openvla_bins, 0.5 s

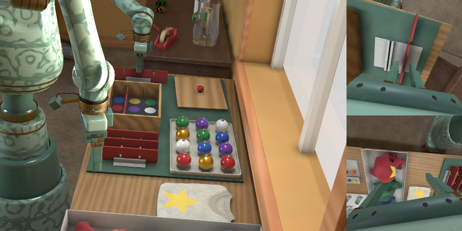R -196 87 1285, -9 86 51, -29 -51 81, 110. L -137 -194 2137, -10 85 51, 0 -52 86, 28. Base. Camera 1768, 9 -86 -51

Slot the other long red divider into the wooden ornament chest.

128 128 128 128 128 128 255 126 145 139 128 128 128 66 128 128 128
